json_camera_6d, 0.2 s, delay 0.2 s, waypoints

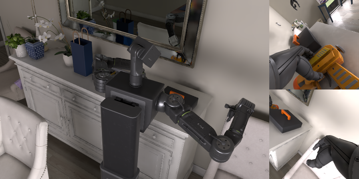R 538 163 1428, -22 76 61, 36 -52 77, 22, tips 13 15 105, 13 63 106, 5 36 62, -8 34 55, -18 33 50. L 85 16 1874, -4 82 57, -84 -34 42, 54, tips 13 -8 104, 17 -74 105, 3 -74 105, -11 -74 102, -23 -70 91. Base. Camera 2078, 4 -82 -57
{"right": {"position": [0.538, 0.163, 1.428], "rotation": [-0.906, -0.394, 0.155, 0.359, -0.522, 0.774], "gripper": 0.022, "thumb": [0.013, 0.015, 0.105], "index": [0.013, 0.063, 0.106], "middle": [0.005, 0.036, 0.062], "ring": [-0.008, 0.034, 0.055], "little": [-0.018, 0.033, 0.050]}, "left": {"position": [0.085, 0.016, 1.874], "rotation": [-0.540, 0.463, -0.703, -0.841, -0.339, 0.422], "gripper": 0.054, "thumb": [0.013, -0.008, 0.104], "index": [0.017, -0.074, 0.105], "middle": [0.003, -0.074, 0.105], "ring": [-0.011, -0.074, 0.102], "little": [-0.023, -0.070, 0.091]}, "base": [0.000, 0.000, 0.000]}

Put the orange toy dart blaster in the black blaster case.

{"right": {"position": [0.538, 0.163, 1.428], "rotation": [-0.906, -0.394, 0.155, 0.359, -0.522, 0.774], "gripper": 0.022, "thumb": [0.013, 0.015, 0.105], "index": [0.013, 0.063, 0.106], "middle": [0.005, 0.036, 0.062], "ring": [-0.008, 0.034, 0.055], "little": [-0.017, 0.033, 0.050]}, "left": {"position": [0.065, -0.047, 1.861], "rotation": [-0.413, 0.504, -0.758, -0.910, -0.268, 0.318], "gripper": 0.039, "thumb": [0.015, -0.033, 0.100], "index": [0.017, -0.059, 0.104], "middle": [0.003, -0.066, 0.104], "ring": [-0.010, -0.071, 0.102], "little": [-0.023, -0.070, 0.091]}, "base": [0.000, 0.000, -0.001]}
